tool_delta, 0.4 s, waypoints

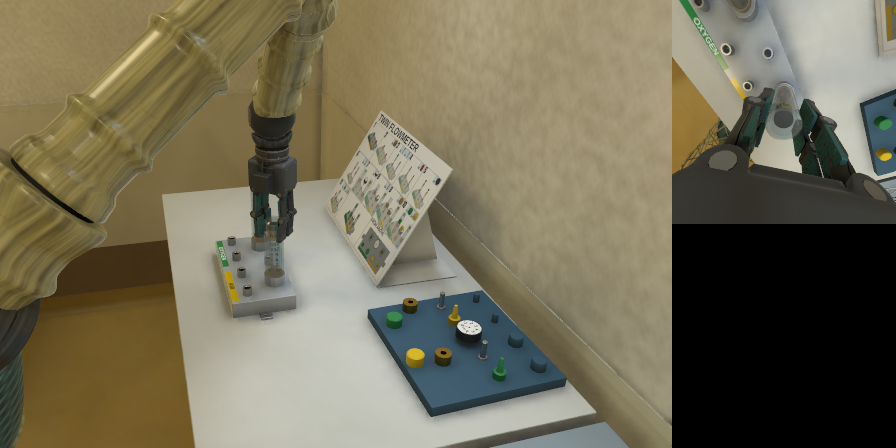R -108 578 1122, 0 100 1, 91 0 -41, 36. Base. Camera 743, 1 45 89, 100 -3 0

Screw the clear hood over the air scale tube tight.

R498500501499499601494 B500500500
